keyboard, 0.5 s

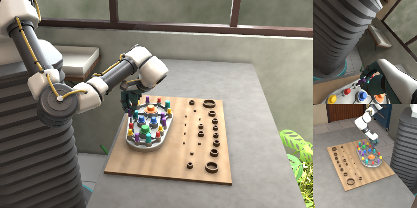R -91 582 954, -4 100 4, -64 -5 76, 3, tips 14 39 124, 24 58 126, 6 57 125, -10 42 56, -22 42 51. Base. Camera 687, 0 50 86, 100 0 0

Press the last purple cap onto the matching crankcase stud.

> d2 w1 x3 index 0 -1 0 ring -1 1 -1
